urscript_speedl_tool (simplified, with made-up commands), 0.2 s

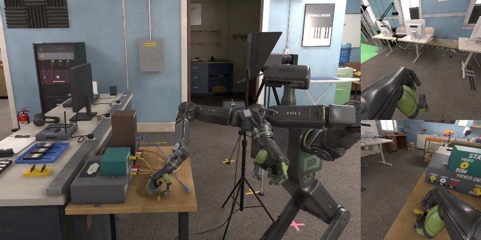R -98 659 1184, 3 87 -50, -100 0 -6, 12, tips 18 27 106, 17 66 108, 6 43 74, -10 40 66, -21 39 60. L 236 410 798, -37 85 -36, -70 -1 71, 12, tips 17 -27 106, 18 -66 108, 6 -43 74, -10 -40 66, -21 -39 59. Base. Camera 1516, 0 26 96, 100 1 0

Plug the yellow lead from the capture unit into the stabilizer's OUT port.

right: speedl(in_tool([-0.020, -0.004, 0.025, 0.00, 0.00, 0.00]), a=5)
right: rq_move(223)
right: set_thumb([0.000, 0.000, 0.000])
right: set_index([0.000, 0.000, 0.000])
right: set_middle([0.000, 0.000, 0.000])
right: set_ring([0.000, 0.000, 0.000])
right: set_little([0.000, 0.000, 0.000])
left: speedl(in_tool([0.000, 0.000, 0.000, 0.00, 0.00, 0.00]), a=5)
left: rq_move(223)
left: set_thumb([0.000, 0.000, 0.000])
left: set_index([0.000, 0.000, 0.000])
left: set_middle([0.000, 0.000, 0.000])
left: set_ring([0.000, 0.000, 0.000])
left: set_little([0.000, 0.000, 0.000])
set_base([0.000, 0.000, 0.00])
